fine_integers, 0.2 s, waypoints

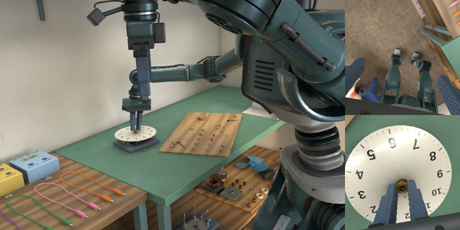R 486 -518 71, 13 10 -99, 78 61 16, 17. L 392 140 410, 0 0 -100, 0 -100 0, 110. Base. Camera 352 837 571, -1 -95 -32, -100 3 -5
48607,-51772,7097,13447,27514,2284,1671,39202,14040,41019,31412,0,0,11000,0,0,0

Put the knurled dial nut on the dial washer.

48606,-51770,6997,13464,27496,2279,1305,39200,14045,41020,31411,-4,1,11000,4,3,2
